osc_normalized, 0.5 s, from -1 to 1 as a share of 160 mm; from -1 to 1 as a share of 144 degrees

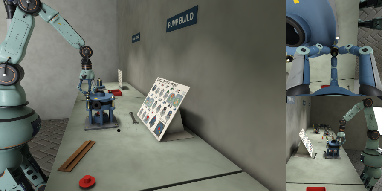R 383 38 1026, 0 0 -100, -76 65 0, 23, tips 0 -19 132, 17 9 132, -17 9 132. Base. Camera 412 -1108 1258, 27 94 -22, 96 -27 1

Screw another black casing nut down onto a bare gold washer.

[0.000, 0.000, 0.000, 0.000, 0.000, -0.039, 0.83, 0.000, 0.017, 0.001, -0.014, -0.008, -0.003, 0.041, -0.019, 0.002, 0.000, 0.000, 0.000]
